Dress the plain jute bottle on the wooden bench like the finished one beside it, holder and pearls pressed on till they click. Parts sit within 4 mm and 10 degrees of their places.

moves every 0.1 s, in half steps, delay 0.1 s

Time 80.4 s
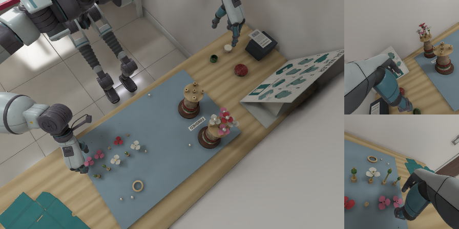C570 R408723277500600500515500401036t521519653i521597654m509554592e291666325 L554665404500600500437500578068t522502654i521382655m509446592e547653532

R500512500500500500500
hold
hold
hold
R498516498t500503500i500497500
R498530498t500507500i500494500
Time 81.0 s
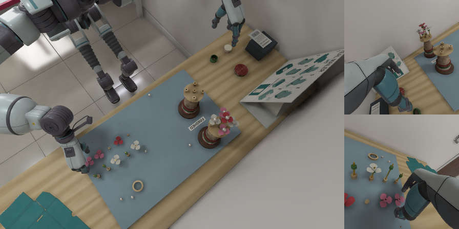C570 R408726277500600500515500401036t521519653i521597654m509554592e290667325 L554665404500600500437500578068t522502654i521382655m509446592e547653532

R498528498t500510500i501491500
Rt500511500i501489500e500496500
Rt500509500i501489500
Rt500499500i500500501
Rt501499500i500501500m500500498
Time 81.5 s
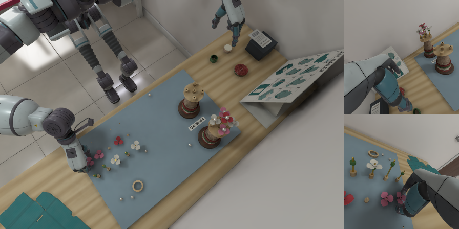C570 R408730276500600500515500401019t521530653i523585655m509554592e290667325 L554665404500600500437500578068t522502654i521382655m509446592e547653532

Ri500500499m500500496
R500494500t500504499i500495499
R500484500m500500496
R500464498500504500500m500500497
R503448494500508500500t500503500
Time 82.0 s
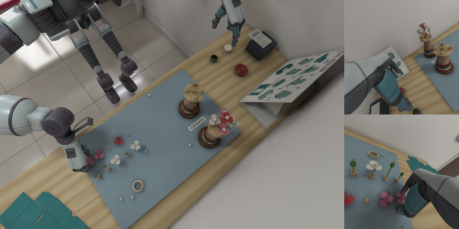C570 R408728276500600500515500401019t521530653i523585655m509554587e290667326 L554665404500600500437500578068t522502654i521382655m509446592e547653532

R512428481500518500500
R522418464500528502500m500500499e551466473 Le500502500
R536430444500532502500e576460464
R544454430500532502500e585466463
R539484436500528502500
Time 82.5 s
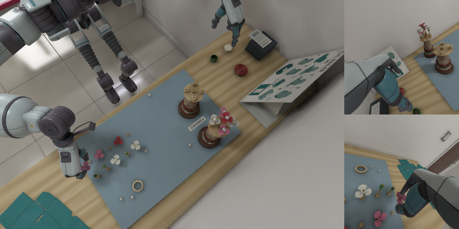C570 R413711268500600500495500400019t521530653i523584655m509554586e299661321 L554665404500600500437500578068t522502654i521382655m509446592e547653532

R527502453498522500500
R513508475
R503504492
hold
hold
